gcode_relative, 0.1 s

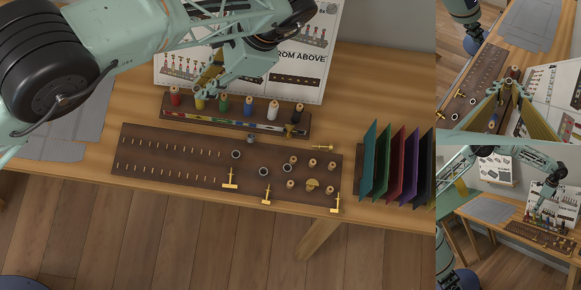R 743 -453 136, -18 41 -89, 91 41 0, 20. Base. Camera 216 -661 1278, 33 11 -94, 31 -95 0

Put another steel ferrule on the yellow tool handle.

G91 G1 X0.9 Y0.3 Z-3.0 A-0.5 B-0.1 C0.0 S0.0
